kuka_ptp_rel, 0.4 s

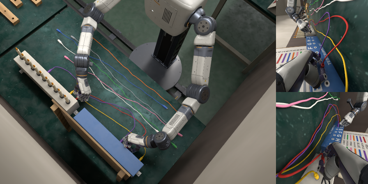R joints 49 20 -51 75 51 -44 -73, 715 -54 44, 75 -8 -66, 0 99 -13, 0, tips 19 36 105, 18 58 108, 6 44 63, -10 42 56, -22 40 52. L joints 45 35 -26 55 92 -59 -125, 729 331 48, 74 -4 -67, 5 100 0, 1, tips 19 -35 105, 20 -58 108, 7 -45 62, -10 -43 55, -22 -42 51. Torso joints 635. Base. Camera 933 434 1490, -31 -18 -93, -68 73 9

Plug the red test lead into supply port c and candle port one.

R: PTP_REL {A1 0.87, A2 -0.63, A3 0.10, A4 -2.16, A5 1.07, A6 0.51, A7 -1.49}
R: GRIP(0.0)
R: SET_thumb({thumb_x 1.2, thumb_y 4.3, thumb_z -3.1})
R: SET_index({index_x 1.4, index_y -3.6, index_z -2.9})
R: SET_ring({ring_x -0.9, ring_y 0.7, ring_z -0.3})
R: SET_little({little_x -0.4, little_y 0.9, little_z -1.1})
L: PTP_REL {A1 0.06, A2 -0.07, A3 -0.03, A4 -0.11, A5 -0.04, A6 0.00, A7 -0.02}
L: GRIP(0.0)
